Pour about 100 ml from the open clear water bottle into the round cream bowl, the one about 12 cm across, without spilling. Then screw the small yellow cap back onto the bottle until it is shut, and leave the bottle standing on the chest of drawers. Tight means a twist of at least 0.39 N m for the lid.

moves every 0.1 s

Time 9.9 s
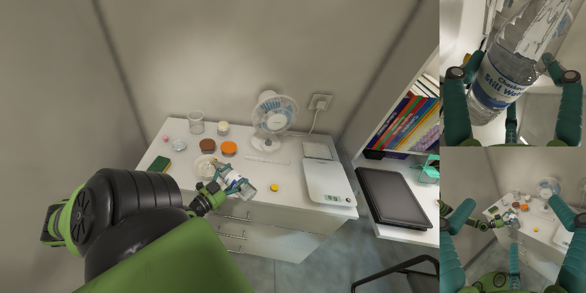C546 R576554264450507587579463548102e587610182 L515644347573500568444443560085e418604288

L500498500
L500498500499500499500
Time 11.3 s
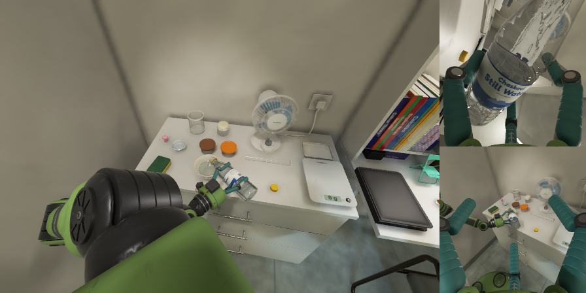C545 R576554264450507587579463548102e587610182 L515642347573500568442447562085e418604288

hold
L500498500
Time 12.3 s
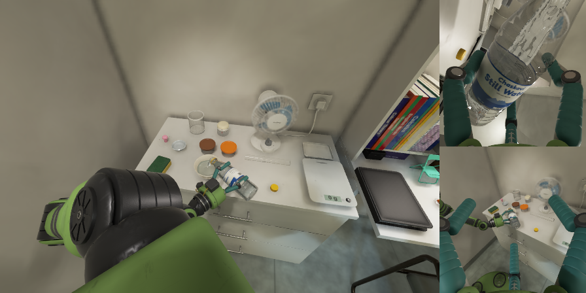C545 R576554264450507587579463548102e587610182 L515641347573500568441450563085e418603288

L500498500503501503500
L500498499507502506500
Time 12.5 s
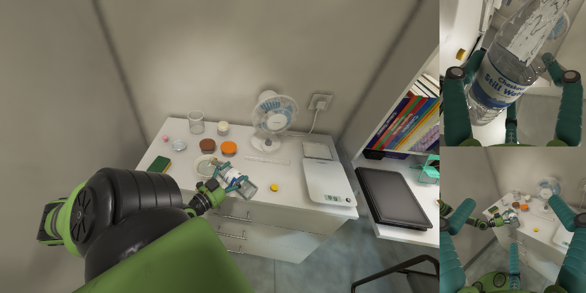C545 R576554264450507587579463548102e587610182 L515641347574500568442448563085e417603288

L501498498512504510500
L504498497515506513500
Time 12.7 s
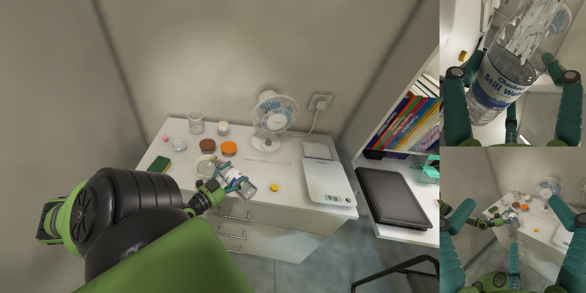C545 R576554264450507587579463548102e587610182 L515641347575500566447441560085e417603289

L507499494517508514500e499494512
R500502500 L511499491518509514500e501495512
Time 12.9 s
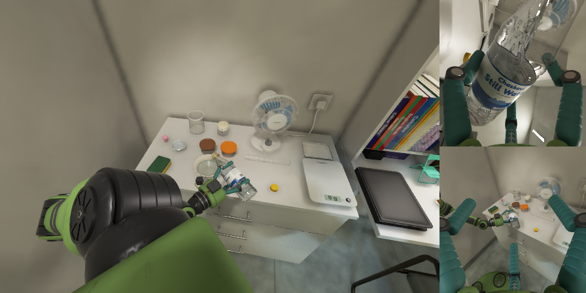C545 R576554264450507587579463548102e587610182 L516641346578500563455431557085e417602290

R500510503501500498500 L516499487518510513500e503498511
R501521506503499496500 L521498484518510513500e505502507
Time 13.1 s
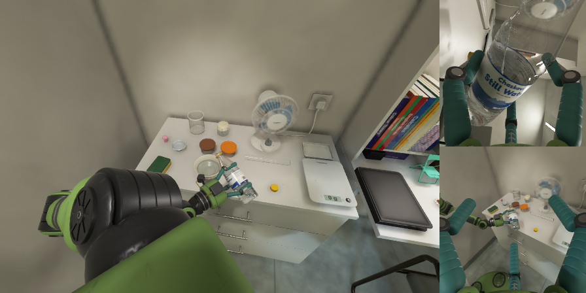C545 R576556264450507587579462548102e586610182 L518641344581500558463422551085e417601292

R501537511505499493500 L525498480518510512500
R502549515507498491500 L528498478519510512500
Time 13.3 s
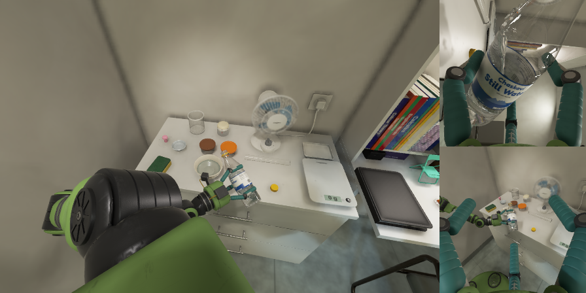C545 R577562266450506586577458548102e583613182 L522640341584500554471415545085e418602293

R501559518508498490500 L530498475519510511500
R501564520509498489500 L532498474520510511500
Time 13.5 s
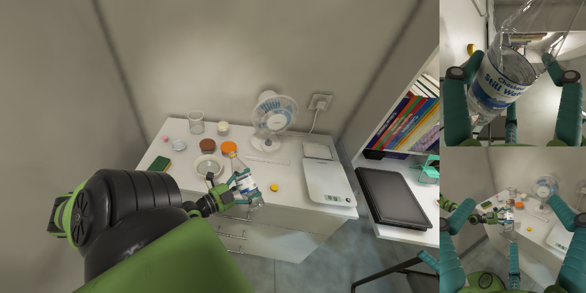C545 R577571269449505586574452547102e578617181 L527640337587500549479409536085e420604292

R501567520509498488500 L534498472520510510500
R502567521509498487500e466519504 L535499472520510510500
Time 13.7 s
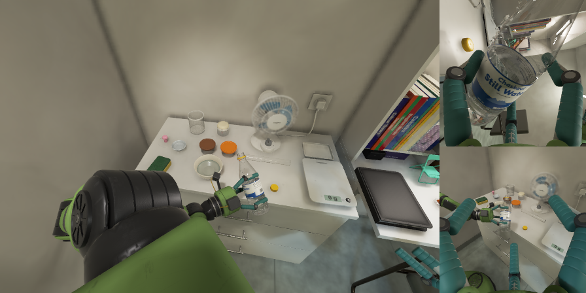C545 R577582273449504586570444545102e572621181 L533640333590500544486405527085e422607291

R502567520509498487500 L536498471520510509500
R502567521509498488500 L537498471520511509500
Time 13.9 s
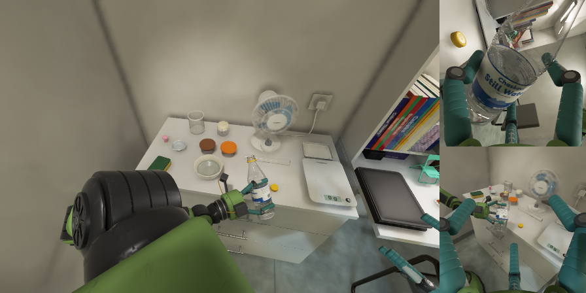C545 R578593276448503585565437542102e567624182 L539640328592500539493402516085e424609290

R501567520509498488500 L537498471520511508500
R501567520509498488500 L536498471521511507500
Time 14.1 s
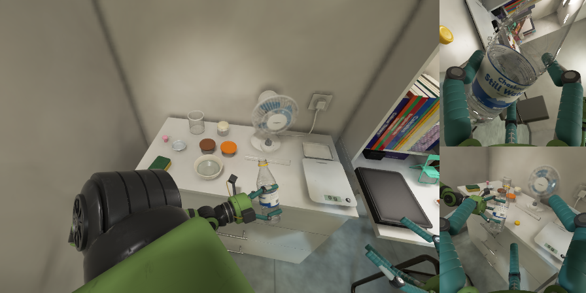C545 R578603279447502585561431540102e563625183 L545640324594500534498400505085e427612290

R501567520509498487500 L535499472521510506500
R501567521509498487500 L534499472521510506500
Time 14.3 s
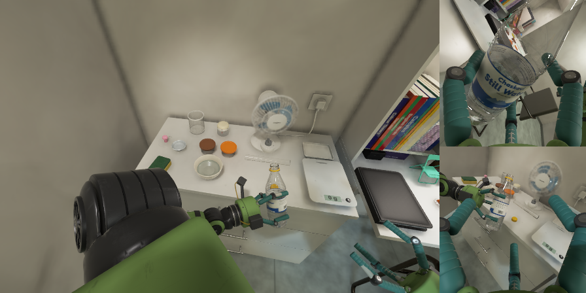C545 R578611282446501584557427537102e561626185 L549640320596499530501400496085e431615290

R501567521509498487500 L532498474521510506500
R500565522509498488500e499498528 L530498475522510505500
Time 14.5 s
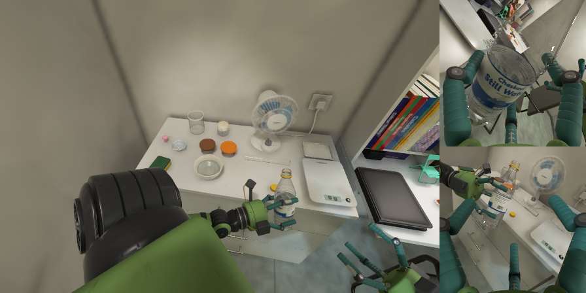C545 R578625286445500583550420533102e560626188 L556639315597500523504402482085e434617290

R495556526508498489500e500496532 L528498477522510505500
R490545530506499491500 L525499479522510504500
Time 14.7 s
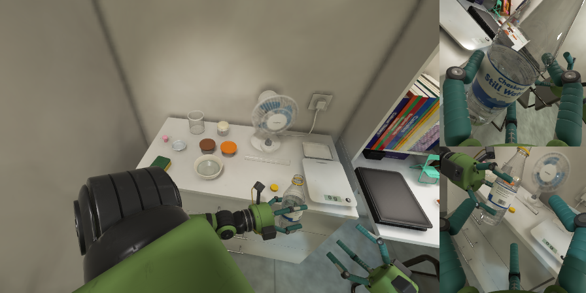C545 R577634290443499582545416530102e560626193 L560639311598500518505405469085e437619291

R487528529 L522499482520510503500
R487515524 L517499485518509503500
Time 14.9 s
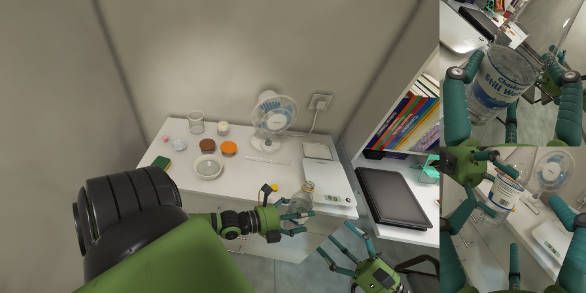C545 R576638294443499582542414528102e560625198 L563639309599499514505408461085e440619293

R491505514 L511499490513506502500
hold
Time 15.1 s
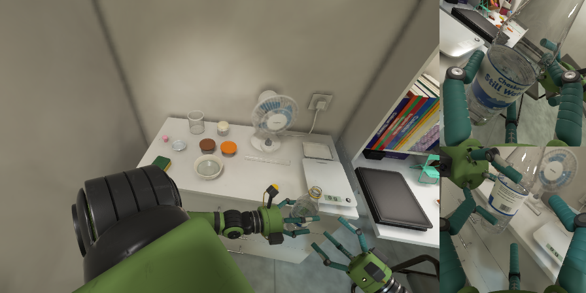C546 R574639297443500582541413528102e559624200 L566639307600500509504413451085e442619295

hold
hold
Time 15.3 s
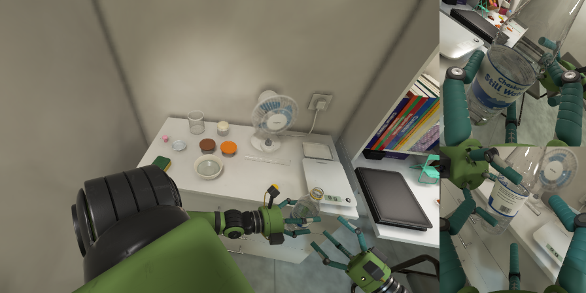C545 R574639298443500582541413528102e559625201 L566639307600500508504413450085e442620295

hold
R500500500
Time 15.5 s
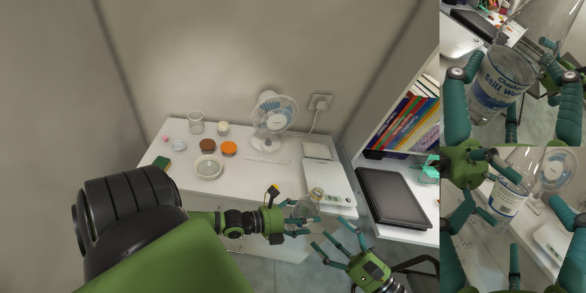C545 R574639298443500583541413528102e559625201 L566639307600500508504413450085e442620295

hold
hold
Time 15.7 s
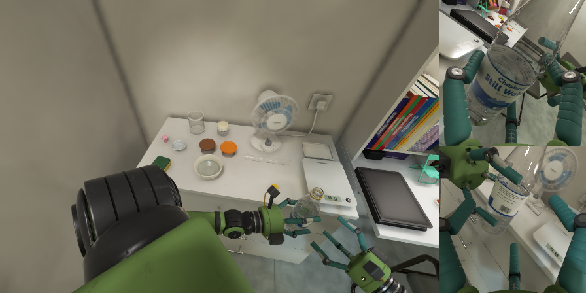C545 R574639298444500583541413528102e559625201 L566639307600500508504413450085e442620295

hold
hold
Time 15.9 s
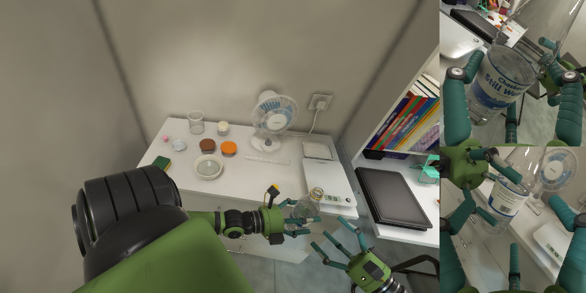C545 R574639298444500583541414528102e559625201 L566639307600500508504413450085e442620295

hold
R495500507
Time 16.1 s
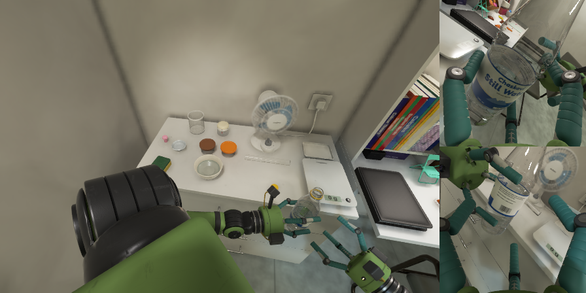C545 R574639298444500583541414528102e559625201 L566639307600500508504413450085e442620295

R490499515
R484499525
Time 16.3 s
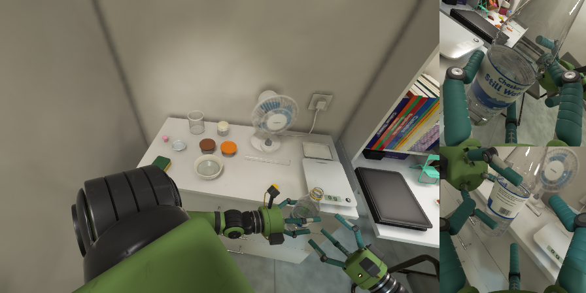C545 R573639299444500583542414528102e558624202 L566639307600500508504413450085e442620296

R480499531
R478500533
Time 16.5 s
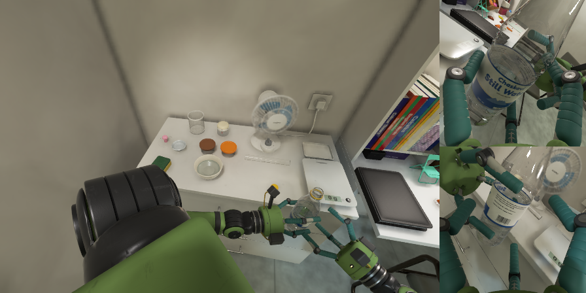C545 R569639305443500582541413528102e558624205 L566639307600500508504413450085e442620295

R478499532
R482500526
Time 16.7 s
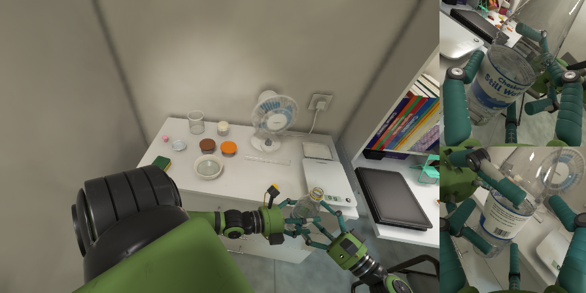C545 R565639310443500582542414528102e557623208 L566639307600500508504413450085e442620295

R487499520
R493500511
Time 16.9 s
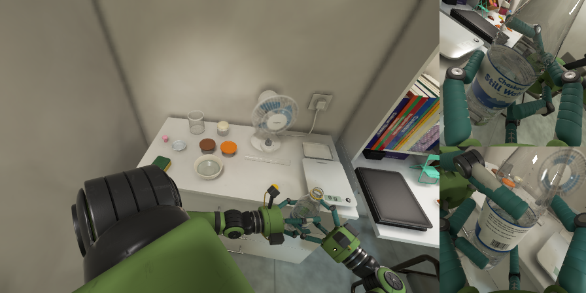C545 R563639313443500582541413528102e556622211 L566639307600500508504413450085e442620295

hold
hold
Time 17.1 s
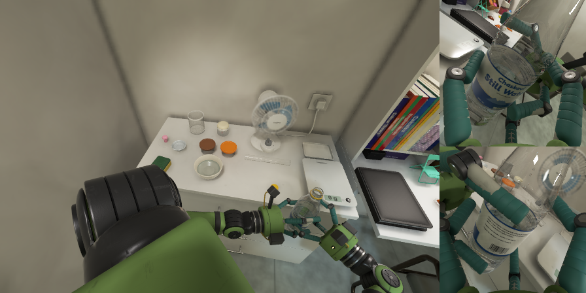C545 R563639314443500582541413528102e556622212 L566639307600500508504413450085e442620295

R500500500500500500480
hold
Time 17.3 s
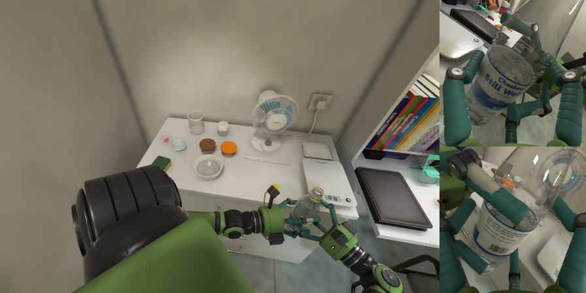C545 R563639314444500583541413528098e556622212 L566639307600500508504413450085e442620295

hold
hold
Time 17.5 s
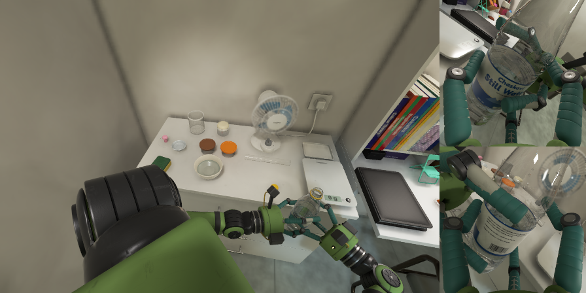C545 R563639314443500582541413528086e556622212 L566639307600500509504413450084e442620295

R499500500
hold
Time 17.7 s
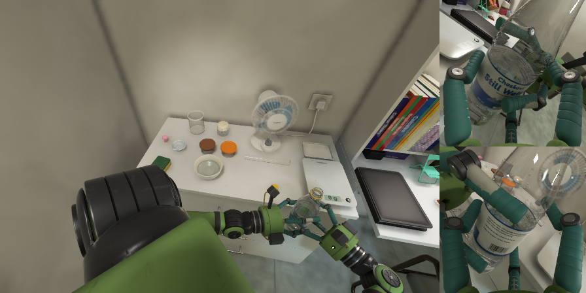C545 R563639314443500583542414528086e556622212 L566639307600500509504413450084e442620295

R499500500500500500495 L501499499
hold
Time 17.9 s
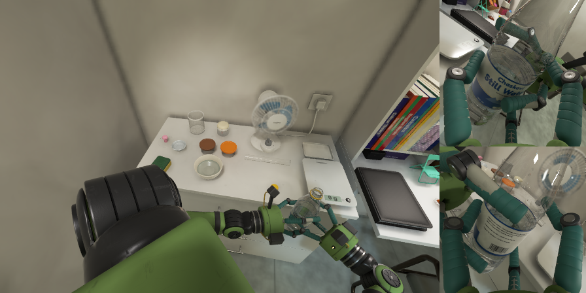C545 R563639314443500582542414528086e556622212 L566639307600500509504413450084e442620295

hold
hold
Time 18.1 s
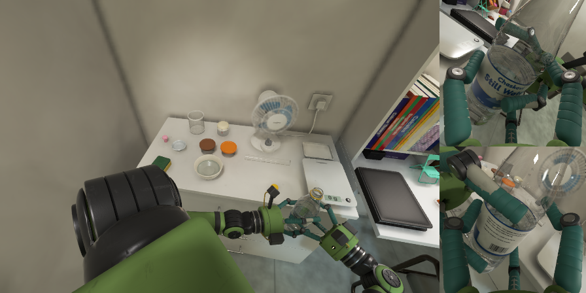C545 R563639314443500582542414528085e556622212 L566639307600500509504413450084e442620295

hold
L501499499500500500517
